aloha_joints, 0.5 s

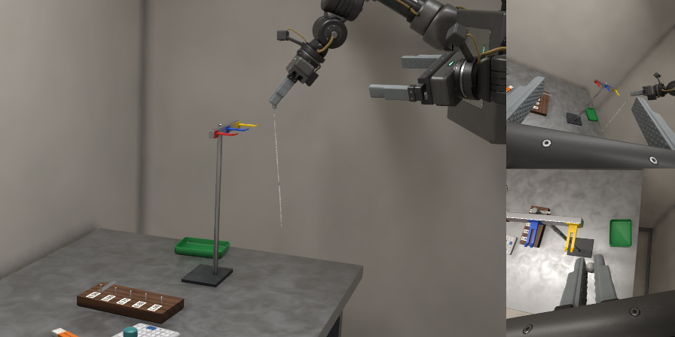R joints 122 20 -115 122 -70 -17 10, 561 -151 431, 59 0 -81, -1 -100 0, 10. L joints -13 52 68 131 -65 24 -73, 394 437 552, 78 -62 -7, -56 -74 36, 110. Torso joints 945. Camera 665 1799 671, -3 -98 -21, -100 2 4
[-0.230, 0.913, 1.178, 2.288, -1.134, 0.418, -1.275, 1.00, 2.123, 0.346, -1.999, 2.127, -1.218, -0.296, 0.183, 0.09, 0.945]

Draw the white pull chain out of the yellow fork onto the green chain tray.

[-0.230, 0.913, 1.176, 2.284, -1.134, 0.417, -1.279, 1.00, 2.081, 0.519, -2.025, 1.927, -1.120, -0.284, -0.194, 0.00, 0.945]
